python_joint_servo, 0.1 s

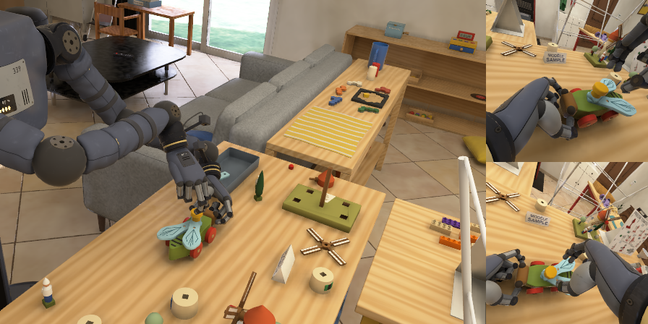R joints 77 -5 -89 77 41 -104 112, 554 90 132, 4 1 -100, 84 -55 3, 47, tips 15 16 124, 24 78 126, 6 78 125, -10 40 66, -21 39 59. L joints 18 30 -17 83 83 -52 6, 566 161 28, -10 -79 -60, -99 13 0, 31, tips 16 -16 108, 16 -79 108, 6 -45 63, -10 -43 56, -22 -42 51. Torso joints 700. Camera 912 -781 781, -24 84 -49, 94 33 11
right.servo_j([1.349, -0.095, -1.546, 1.341, 0.711, -1.810, 1.950])
right.gripper.move(0.047)
right.move_thumb(0.015, 0.016, 0.124)
right.move_index(0.024, 0.078, 0.126)
right.move_middle(0.006, 0.078, 0.125)
right.move_ring(-0.010, 0.040, 0.066)
right.move_little(-0.021, 0.039, 0.059)
left.servo_j([0.311, 0.527, -0.295, 1.455, 1.440, -0.913, 0.102])
left.gripper.move(0.031)
left.move_thumb(0.016, -0.016, 0.108)
left.move_index(0.016, -0.079, 0.108)
left.move_middle(0.006, -0.045, 0.063)
left.move_ring(-0.010, -0.043, 0.056)
left.move_little(-0.022, -0.042, 0.051)
torso.move(0.700)

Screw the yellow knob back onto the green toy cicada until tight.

right.servo_j([1.377, 0.086, -1.579, 1.640, 0.646, -1.805, 2.012])
right.move_little(-0.021, 0.040, 0.059)
left.servo_j([0.310, 0.526, -0.295, 1.453, 1.439, -0.912, 0.101])
left.gripper.move(0.037)
left.move_thumb(0.015, -0.010, 0.115)
left.move_index(0.015, -0.084, 0.116)
left.move_middle(0.006, -0.044, 0.068)
left.move_ring(-0.010, -0.043, 0.059)
left.move_little(-0.021, -0.040, 0.054)
torso.move(0.702)
